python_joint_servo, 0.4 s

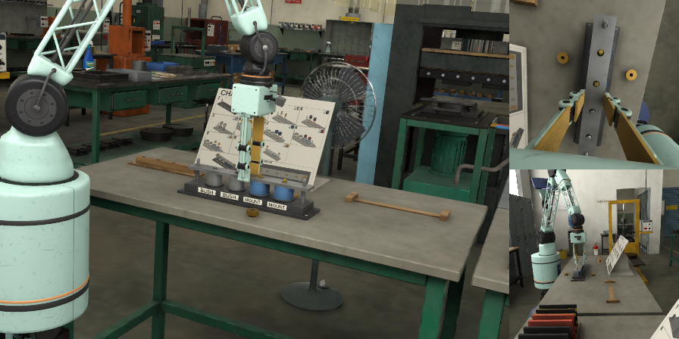R joints 45 24 130 0 25 -135, 422 -389 91, 0 0 -100, -100 0 0, 47. Torso joints 83. Base. Camera -1044 -1097 481, 88 42 -23, 44 -89 8
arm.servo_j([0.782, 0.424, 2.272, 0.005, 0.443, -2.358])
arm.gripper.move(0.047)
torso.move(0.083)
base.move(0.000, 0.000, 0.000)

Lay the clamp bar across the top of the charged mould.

arm.servo_j([0.782, 0.424, 2.273, 0.004, 0.440, -2.356])
arm.gripper.move(0.060)
